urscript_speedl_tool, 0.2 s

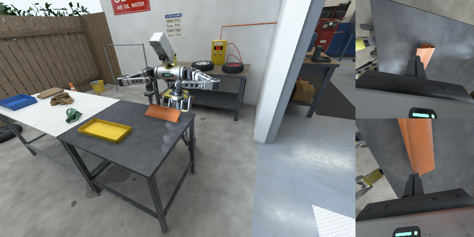R -294 604 1240, -7 99 -14, -47 -15 -87, 2. L -39 610 1100, -7 99 -14, -47 -16 -87, 2. Base. Camera 701, -4 54 84, 100 7 0

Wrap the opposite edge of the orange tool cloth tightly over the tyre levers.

speedl(in_tool([-0.002, -0.106, 0.127, -0.11, 0.00, 0.00]), a=5) # right
rq_move(253) # right
speedl(in_tool([0.002, -0.098, 0.119, -0.11, -0.03, 0.00]), a=5) # left
rq_move(248) # left
set_base([0.000, 0.000, 0.00])
